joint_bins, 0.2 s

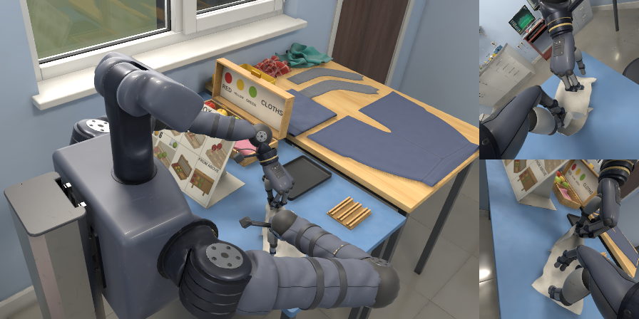R joints 74 26 -107 103 -143 44 -125, 478 21 46, 1 0 -100, 69 72 1, 38, tips 15 20 124, 24 73 126, 6 74 125, -10 40 66, -22 39 60. L joints 69 37 -84 78 106 -57 -58, 561 115 93, 1 0 -100, -4 100 0, 0, tips 14 -38 125, 24 -47 124, 7 -48 125, -10 -43 56, -22 -42 51. Torso joints 699. Base. Camera -243 -606 1061, 53 60 -60, 78 -63 7

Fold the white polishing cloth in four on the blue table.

124 125 127 123 124 126 129 102 128 128 128 128 128 128 128 128 128 128 128 128 128 128 128 128 128 128 128 128 128 128 0 128 128 128 128 128 128 128 128 128 128 128 128 128 128 128 128 128 128 128
